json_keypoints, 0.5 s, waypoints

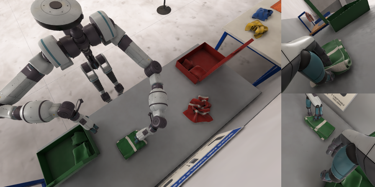R 510 -282 990, -11 -2 -99, 97 20 -11, 56, tips 21 20 154, 30 96 155, 6 96 154. L 781 -48 849, 0 -30 -95, 0 95 -30, 19, tips 22 -35 154, 29 -73 155, 6 -76 154. Base. Camera 942 -53 1988, -38 20 -90, 58 81 -7
{"right": {"points": [523.0, -279.1, 1109.6, 473.4, -289.3, 994.3, 547.2, -274.2, 986.2], "thumb": [21.2, 19.8, 153.6], "index": [29.6, 95.8, 154.7], "middle": [5.6, 96.1, 154.2]}, "left": {"points": [780.9, -11.8, 963.0, 781.1, -29.4, 842.7, 781.0, -66.8, 854.5], "thumb": [21.8, -35.1, 153.8], "index": [29.5, -72.8, 155.0], "middle": [6.1, -76.4, 154.4]}, "base": [0.0, 0.0, 0.000]}

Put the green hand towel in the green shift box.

{"right": {"points": [523.2, -279.0, 1109.5, 473.5, -289.2, 994.3, 547.5, -274.1, 986.1], "thumb": [21.3, 19.9, 153.6], "index": [30.2, 96.2, 154.5], "middle": [5.5, 96.3, 154.6]}, "left": {"points": [780.4, -14.4, 961.5, 780.6, -40.8, 844.0, 780.5, -60.3, 850.2], "thumb": [21.6, -37.5, 153.0], "index": [29.5, -68.5, 154.3], "middle": [5.7, -67.4, 154.0]}, "base": [0.1, 0.1, 0.000]}
